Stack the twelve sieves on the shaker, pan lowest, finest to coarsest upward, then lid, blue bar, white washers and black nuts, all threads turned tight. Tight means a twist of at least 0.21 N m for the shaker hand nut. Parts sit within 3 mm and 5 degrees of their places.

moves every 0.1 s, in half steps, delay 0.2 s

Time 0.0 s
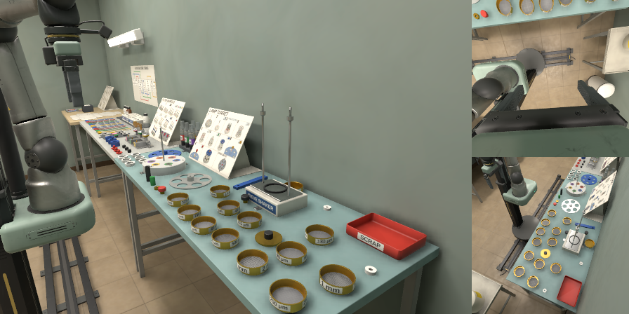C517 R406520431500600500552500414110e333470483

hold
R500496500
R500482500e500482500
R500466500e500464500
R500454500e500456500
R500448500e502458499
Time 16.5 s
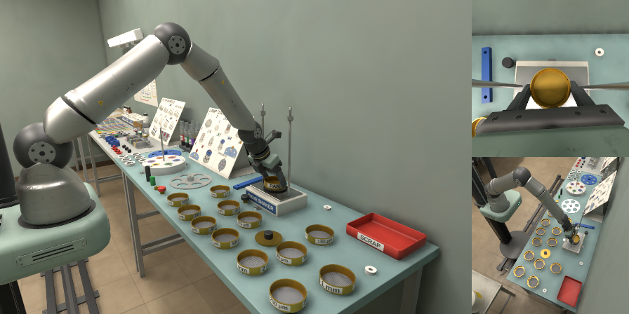C517 R531604511539587531562500421078e458487455

hold
R501502502
R501504502
R501508502
R502510499
R502510499
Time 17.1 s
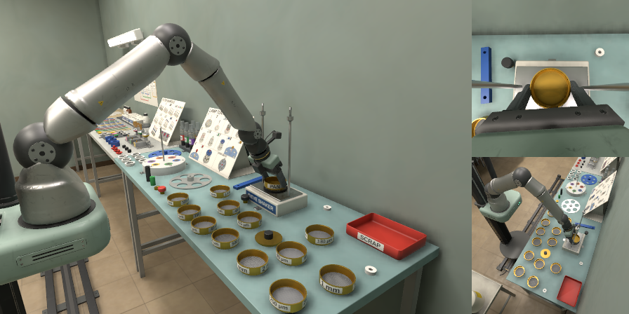C517 R531605511539587531562500421078e459488456

R500508500
hold
R500502500
hold
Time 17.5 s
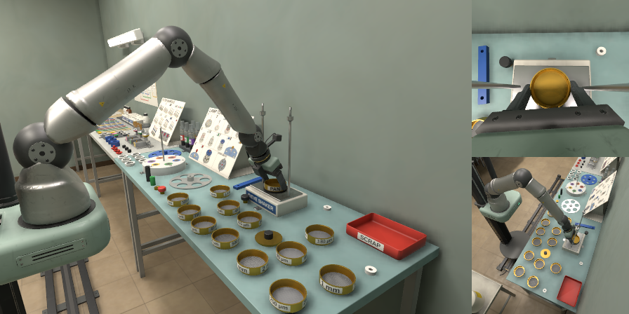C517 R531607511539587531562500421078e459489456

hold
hold
R500502500500500500510
hold
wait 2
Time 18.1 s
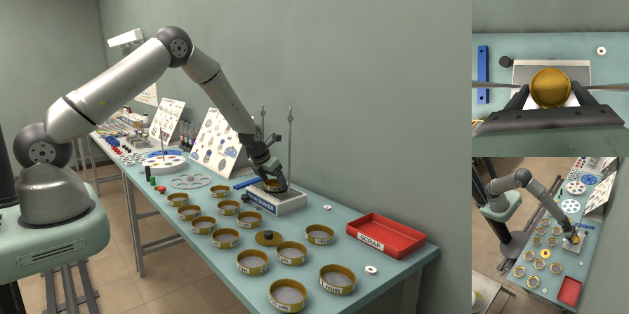C517 R531607511539587531562500421088e459489457

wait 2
R489488491
R474474479
R453468466502500499500
R436474461502500499504
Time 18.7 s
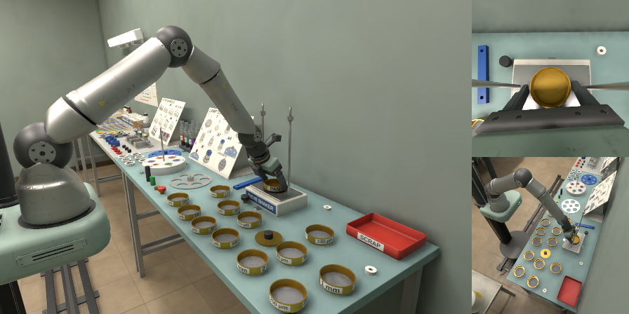C517 R528604509539587531562500421088e457486455

R422494466502500496500
R413514474504500495500
R407526480504502495500
R408528482502502496504
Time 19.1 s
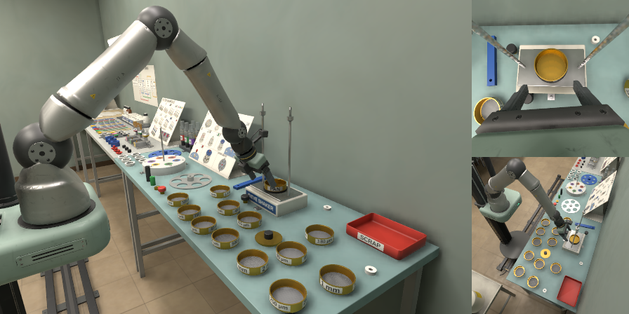C517 R515602502541585532562500421092e449476454

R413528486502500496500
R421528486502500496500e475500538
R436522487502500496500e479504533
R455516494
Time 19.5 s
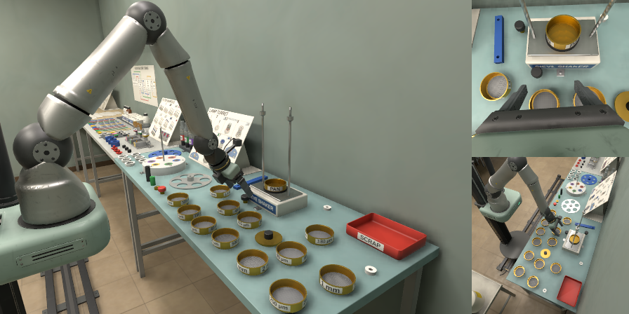C517 R493609498545583534561500421096e442475462

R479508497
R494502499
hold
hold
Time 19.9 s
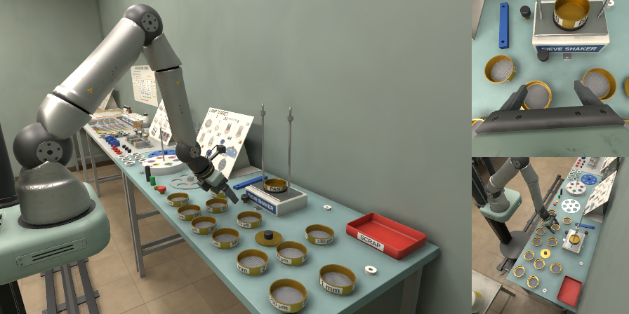C517 R487611497546582535561500421096e440475465

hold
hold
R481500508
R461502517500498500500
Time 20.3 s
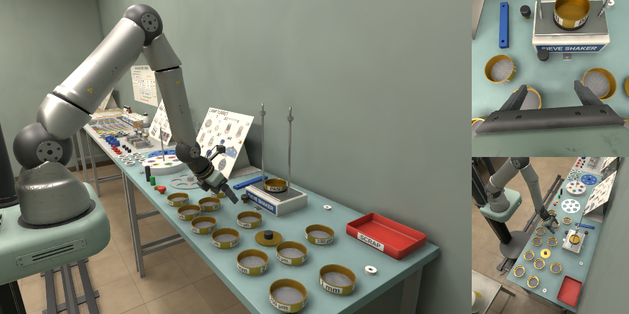C517 R487611497545582535561500421096e440475465

R442504525502494499500
R440512528502494499500
R462526526500500500500
R492540517498504501492
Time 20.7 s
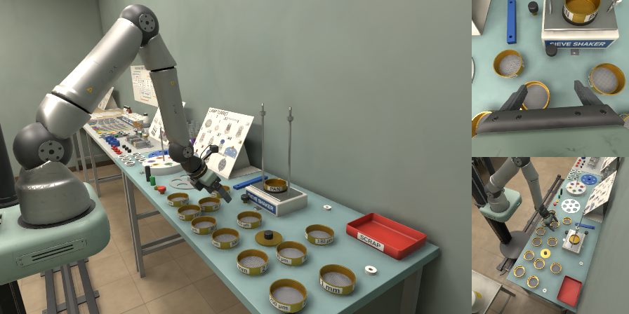C517 R478611501545582537563500423096e435475470

R504542507
R504534502500502500500
R502524499500502500460
R503510501500500500460
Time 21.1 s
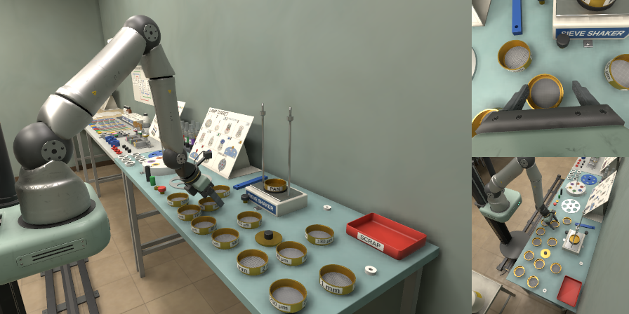C517 R475618504545582536562500422089e437482476

R499500498500500500460
R500500500500500500460
R500502500497500499490
R500502500499500498490
